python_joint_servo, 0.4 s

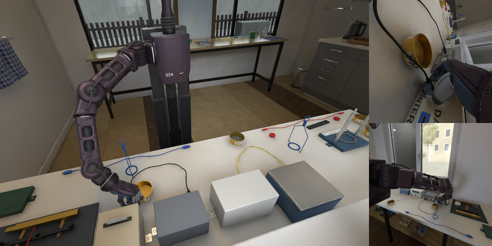R joints 75 43 -125 51 2 39 28, 580 -277 35, 52 1 -86, -2 100 -1, 2, tips 16 28 91, 15 47 92, 5 38 53, -8 36 47, -19 35 43. Torso joints 730. Base. Camera 926 -157 616, -79 19 -58, 26 97 -4
arm.servo_j([1.305, 0.751, -2.186, 0.890, 0.034, 0.680, 0.482])
arm.gripper.move(0.002)
arm.move_thumb(0.016, 0.028, 0.091)
arm.move_index(0.015, 0.047, 0.092)
arm.move_middle(0.005, 0.038, 0.053)
arm.move_ring(-0.008, 0.036, 0.047)
arm.move_little(-0.019, 0.035, 0.043)
torso.move(0.730)
base.move(0.000, 0.000, 0.000)

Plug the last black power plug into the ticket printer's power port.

arm.servo_j([1.305, 0.743, -2.186, 0.873, 0.034, 0.690, 0.487])
arm.gripper.move(0.000)
arm.move_thumb(0.016, 0.037, 0.086)
arm.move_index(0.017, 0.038, 0.086)
arm.move_little(-0.018, 0.035, 0.043)
